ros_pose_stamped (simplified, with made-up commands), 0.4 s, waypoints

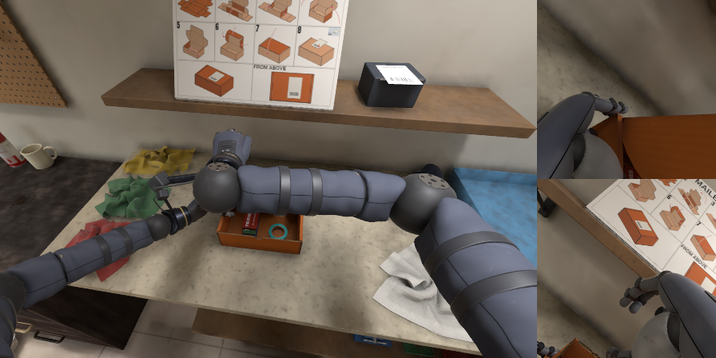R 537 161 1105, 53 7 -84, 83 16 54, 51, tips 15 16 124, 24 81 125, 6 81 125, -10 40 66, -22 39 59. L 574 187 905, 16 -98 -9, -97 -17 16, 96, tips 15 12 123, 24 -106 124, 6 -106 125, -10 -40 66, -21 -38 59. Base. Head 8 45. Camera 130 11 1464, 70 10 -71, 14 -99 0
right_pose: {position: {x: 0.5370, y: 0.1606, z: 1.1055}, orientation: {x: 0.615, y: 0.737, z: 0.205, w: 0.190}}
right_gripper: {position: 0.0506}
right_thumb: {thumb_x: 0.0145, thumb_y: 0.0156, thumb_z: 0.1241}
right_index: {index_x: 0.0237, index_y: 0.0810, index_z: 0.1255}
right_middle: {middle_x: 0.0063, middle_y: 0.0813, middle_z: 0.1254}
right_ring: {ring_x: -0.0102, ring_y: 0.0402, ring_z: 0.0656}
right_little: {little_x: -0.0217, little_y: 0.0387, little_z: 0.0594}
left_pose: {position: {x: 0.5739, y: 0.1874, z: 0.9047}, orientation: {x: 0.599, y: -0.430, z: 0.476, w: 0.479}}
left_gripper: {position: 0.0960}
left_thumb: {thumb_x: 0.0151, thumb_y: 0.0121, thumb_z: 0.1227}
left_index: {index_x: 0.0243, index_y: -0.1061, index_z: 0.1242}
left_middle: {middle_x: 0.0062, middle_y: -0.1063, middle_z: 0.1253}
left_ring: {ring_x: -0.0099, ring_y: -0.0403, ring_z: 0.0660}
left_little: {little_x: -0.0214, little_y: -0.0385, little_z: 0.0591}
base: {forward: 0.0000, left: 0.0000, turn_left: 0.000}
head: {pan: 0.141, tilt: 0.784}

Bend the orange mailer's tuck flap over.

right_pose: {position: {x: 0.5090, y: 0.1609, z: 1.0696}, orientation: {x: 0.616, y: 0.738, z: 0.203, w: 0.189}}
right_gripper: {position: 0.0570}
right_thumb: {thumb_x: 0.0156, thumb_y: 0.0087, thumb_z: 0.1246}
right_index: {index_x: 0.0236, index_y: 0.0807, index_z: 0.1255}
right_middle: {middle_x: 0.0063, middle_y: 0.0807, middle_z: 0.1254}
right_ring: {ring_x: -0.0103, ring_y: 0.0406, ring_z: 0.0655}
right_little: {little_x: -0.0214, little_y: 0.0387, little_z: 0.0594}
left_pose: {position: {x: 0.5741, y: 0.1873, z: 0.9042}, orientation: {x: 0.599, y: -0.430, z: 0.475, w: 0.480}}
left_thumb: {thumb_x: 0.0152, thumb_y: 0.0115, thumb_z: 0.1231}
left_index: {index_x: 0.0239, index_y: -0.1058, index_z: 0.1243}
left_middle: {middle_x: 0.0061, middle_y: -0.1065, middle_z: 0.1253}
left_ring: {ring_x: -0.0099, ring_y: -0.0402, ring_z: 0.0658}
left_little: {little_x: -0.0207, little_y: -0.0386, little_z: 0.0586}
